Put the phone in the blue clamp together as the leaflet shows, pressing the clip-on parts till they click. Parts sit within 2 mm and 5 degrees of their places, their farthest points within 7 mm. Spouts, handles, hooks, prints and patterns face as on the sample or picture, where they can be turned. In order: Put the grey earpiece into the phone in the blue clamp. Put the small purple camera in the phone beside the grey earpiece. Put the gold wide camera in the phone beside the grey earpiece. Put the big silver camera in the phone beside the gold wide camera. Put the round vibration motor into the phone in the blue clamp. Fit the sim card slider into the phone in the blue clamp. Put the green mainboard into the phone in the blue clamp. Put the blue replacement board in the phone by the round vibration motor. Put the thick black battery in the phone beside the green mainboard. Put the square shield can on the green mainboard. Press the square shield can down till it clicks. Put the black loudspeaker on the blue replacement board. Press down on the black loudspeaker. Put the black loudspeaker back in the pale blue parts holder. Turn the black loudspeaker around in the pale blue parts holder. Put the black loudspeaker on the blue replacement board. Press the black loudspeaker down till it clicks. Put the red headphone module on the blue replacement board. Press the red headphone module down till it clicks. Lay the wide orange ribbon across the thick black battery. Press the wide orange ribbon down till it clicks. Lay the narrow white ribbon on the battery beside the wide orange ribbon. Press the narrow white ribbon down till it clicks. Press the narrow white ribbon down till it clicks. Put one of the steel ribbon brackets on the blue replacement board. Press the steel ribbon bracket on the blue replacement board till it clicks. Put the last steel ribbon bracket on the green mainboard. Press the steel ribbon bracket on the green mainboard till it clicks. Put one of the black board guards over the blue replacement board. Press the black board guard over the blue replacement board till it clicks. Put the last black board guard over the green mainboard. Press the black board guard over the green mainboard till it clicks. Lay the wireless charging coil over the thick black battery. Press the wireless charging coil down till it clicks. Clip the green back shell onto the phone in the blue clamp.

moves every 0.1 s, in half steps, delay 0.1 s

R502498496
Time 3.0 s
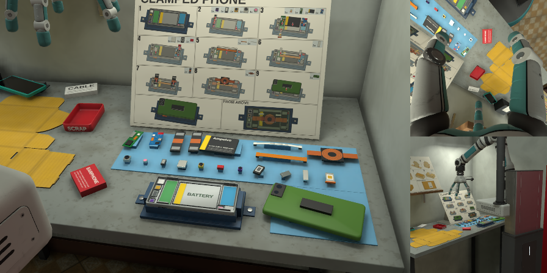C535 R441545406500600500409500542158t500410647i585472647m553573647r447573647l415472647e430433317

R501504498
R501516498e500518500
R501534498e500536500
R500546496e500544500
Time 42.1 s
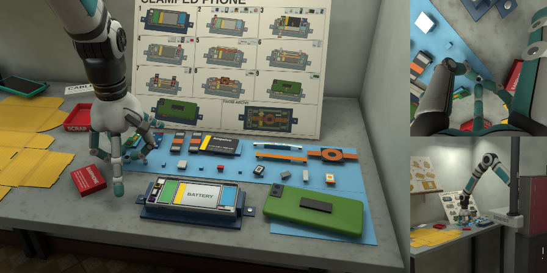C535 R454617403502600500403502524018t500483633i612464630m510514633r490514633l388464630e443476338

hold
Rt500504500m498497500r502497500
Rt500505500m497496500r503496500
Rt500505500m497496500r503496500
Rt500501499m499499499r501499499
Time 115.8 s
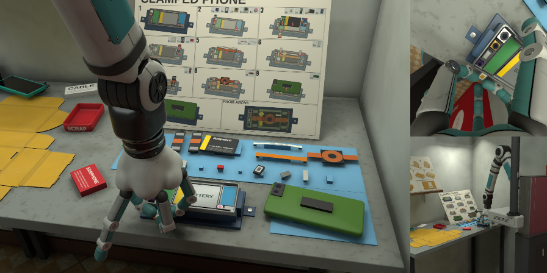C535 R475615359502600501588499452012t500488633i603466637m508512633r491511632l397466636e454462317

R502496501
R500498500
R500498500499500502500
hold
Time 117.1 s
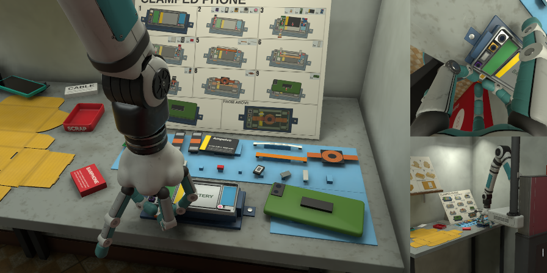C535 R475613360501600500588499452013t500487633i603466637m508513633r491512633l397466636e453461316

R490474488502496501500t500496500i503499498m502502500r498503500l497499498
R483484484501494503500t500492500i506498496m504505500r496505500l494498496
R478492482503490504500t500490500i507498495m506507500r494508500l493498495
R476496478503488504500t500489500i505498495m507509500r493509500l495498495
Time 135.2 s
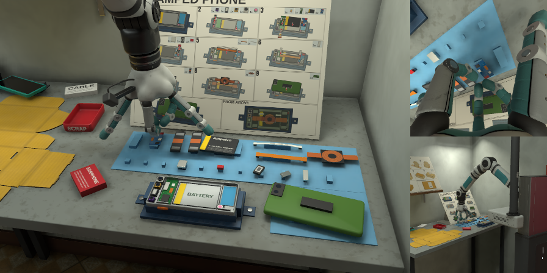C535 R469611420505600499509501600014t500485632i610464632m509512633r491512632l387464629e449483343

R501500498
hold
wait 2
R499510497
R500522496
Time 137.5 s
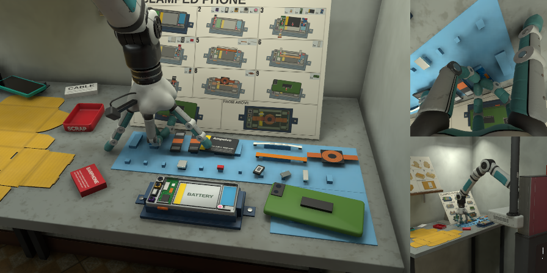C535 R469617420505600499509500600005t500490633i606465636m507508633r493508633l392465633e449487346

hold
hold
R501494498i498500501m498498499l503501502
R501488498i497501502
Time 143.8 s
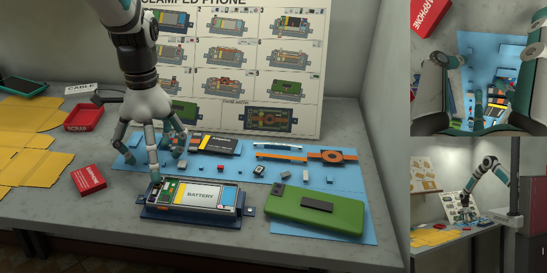C535 R467615405503599490588502548075t500454646i613463629m526537646r473537646l388464629e449480341

R494504477m503502502
R495504475497502501500
R496504478
R496504478
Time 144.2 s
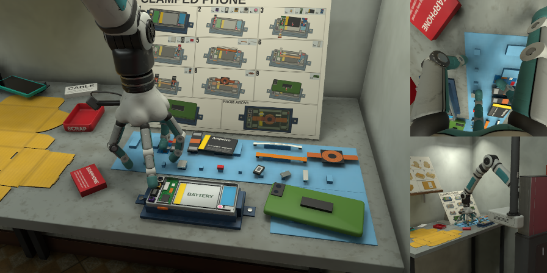C535 R466615401503600491588501547076t500454646i613463629m527538647r473537646l388464629e448478339

R494506477496502503500
R494506477
R495506475497502501500m501500501
R495506475497504501500
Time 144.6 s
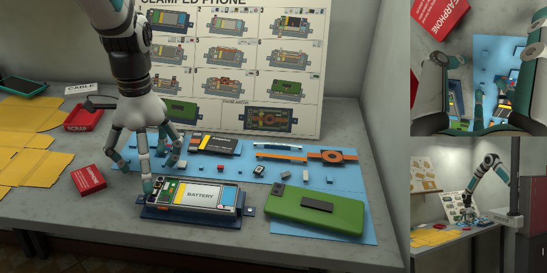C535 R465615398503600491589502546076t500454646i613463629m527538647r473537646l388464629e448477338

R494506477496506503500
R493504478496506503500
R492504477496508503500
R489504478497510501500
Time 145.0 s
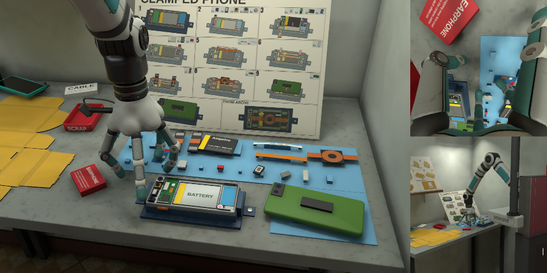C535 R464615395502600491591502542076t500454646i613463629m527537647r473537646l388464629e448475336

R490506481497512501500
R491504484496510503500
R493504487
Rm502502501
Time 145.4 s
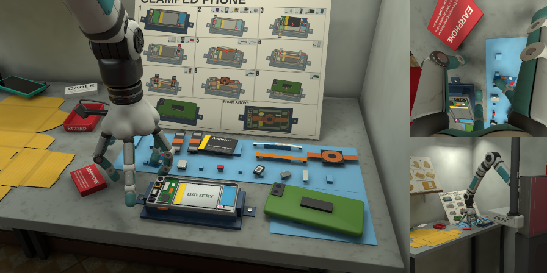C535 R462615392502600490593502536075t500454646i613463629m527537647r473537646l388464629e447473335

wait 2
R501494494
R501484494
R500468496500500500500
R499456497504500500500m499499499
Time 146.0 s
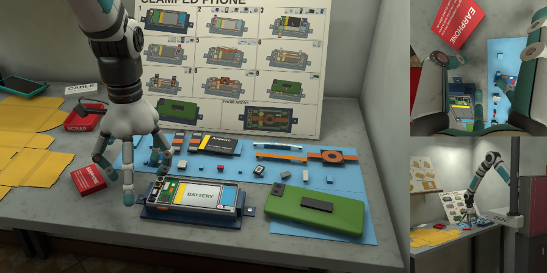C535 R462613391501599489593503535077t500454646i613463629m528538647r473537646l388464629e446471333

R500460496512500502500
R502472496519500503500
R502486496515500501500
hold
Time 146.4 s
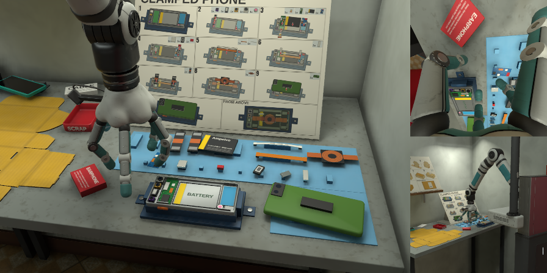C535 R462606391500600499593500536076t500454646i613463629m527537646r473537646l388464629e446466326

hold
hold
hold
R503496499500498500500t500501500m499499500r500499500
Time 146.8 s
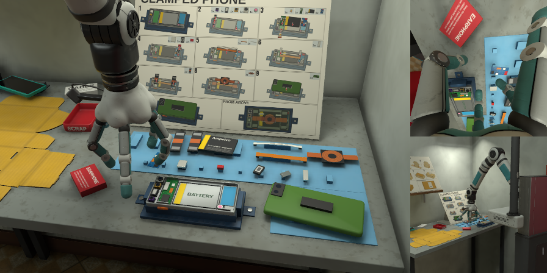C535 R462606391500600500593499536076t500454646i613463629m527537646r473537646l388464629e446466326

R504494500500494500500t500504498m497496497r503496497
R505494503500488500500t500508494m495493493r505493493
R508496506500482500500t500510490m494492489r506491489
R510498510501474498500t500511489m494492489r506491489
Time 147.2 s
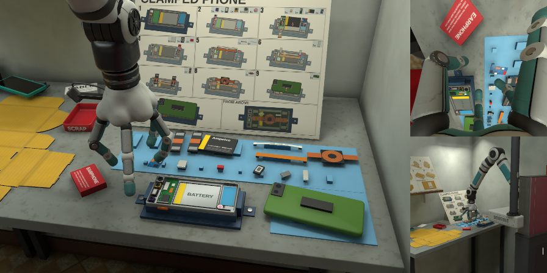C535 R462605392500600500592499540067t500458644i613463629m524533644r476533643l388464629e446466326

R513500514501468498500t500510492m494492493r506492493
R515500515501464498500t500508496m494491497r506492497
R517498516501460498500t500505499m494491499r506492499
R517496518501460498500t500503500m494492500r506491500
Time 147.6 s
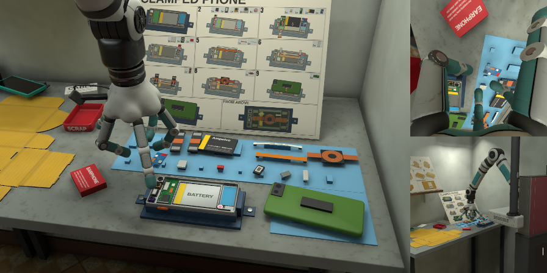C535 R465605396501600501578498563039t500472633i613463629m516522633r484522633l388464629e447468328

R518498517499462497500t500503500m496496500r503495500
R517502516499462497500t500504500m496496500r503495500
R515504515501464498500t500504499m497496499r503497499
R513508514501470498500t500506500
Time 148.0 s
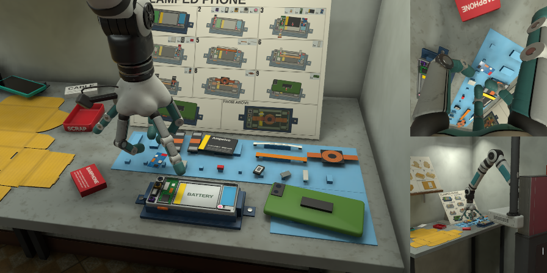C535 R469606400503600501556498583025t500476633i613463629m511515633r489515633l388464629e449470330

R511514508501474498500t500505500
R508520506501480498500t500505500
R505524503501488498500t500500499r500499500
R502524501t500503498i499500501m498497498r502496498l502500502
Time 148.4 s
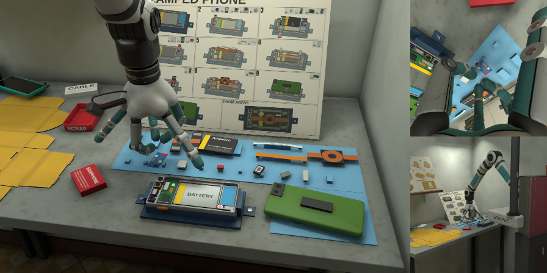C535 R471609402504600502541497591017t500482633i613463629m509513632r491513632l388464629e450473334

R501516498t500501500i500500499m500499500r500499500l500500499
Rt500502499i499500500m499499499r501499499l501500500
Rt500505497i498501502m497496497r503497497l502501502
R501498498t500501501i504499496m501501501r499501501l496499496
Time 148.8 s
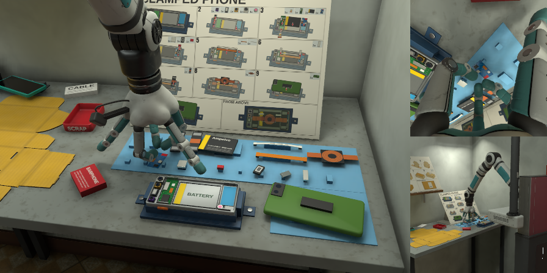C535 R471612402504600502540496592014t500484631i610464632m508511632r492511632l391464632e450474335

Ri504499496l496499496
hold
Ri504499496l496499496
Ri502499498l498499498
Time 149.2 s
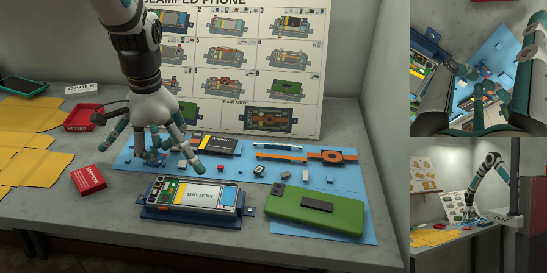C535 R471613402504600502540496591014t500485632i610464632m509512632r491512633l390464632e450474335

hold
R501500498i504499496l497499497
R502508496500502500500i504499496
R502518496500504500500
R502522496500506500500
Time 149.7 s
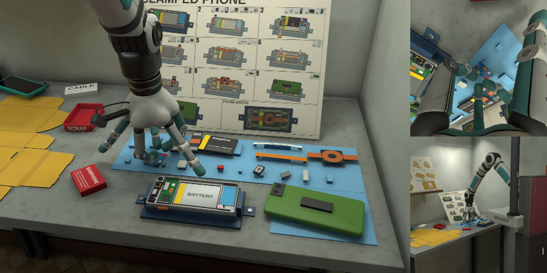C535 R471615402504600502542496591015t500485632i611464631m509512632r491512633l390464632e450475336

R501520498
R501518498l497499497
R501514498
R501508498
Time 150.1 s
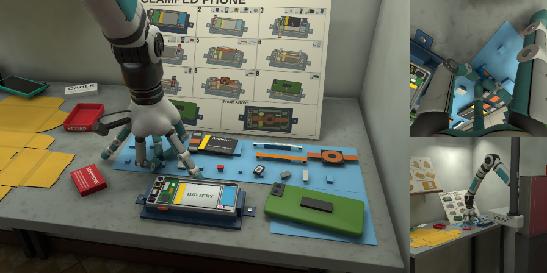C535 R471619402504600502543497590015t500485632i611464631m509512632r491512633l389464631e451478338

hold
hold
Rt500501500i502499498m499499500r501499500l498499498
Rt500504500m497496500r503496500
hold
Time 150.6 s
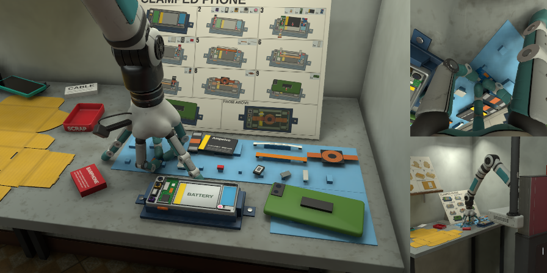C535 R471619402504600502543497590012t500486632i611464631m508511633r492511633l388464630e451478338

Rt500504501m497496500r503496500
Rt500504501m498498500r501500500
Rt500504501m500501500
Rt500500499m499499499r501499499
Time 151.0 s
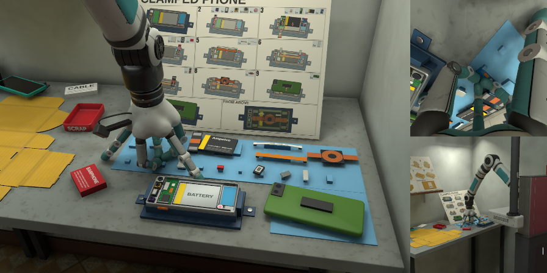C535 R471619402504600502543497590005t500491633i612464630m507509633r493509633l388463630e451478338

Rt500500498i499500500m497497497r503497498l501501501
Ri498501502l503501503
Rt500501499i497501503m497498498l504501504
Rt500502499m497499499
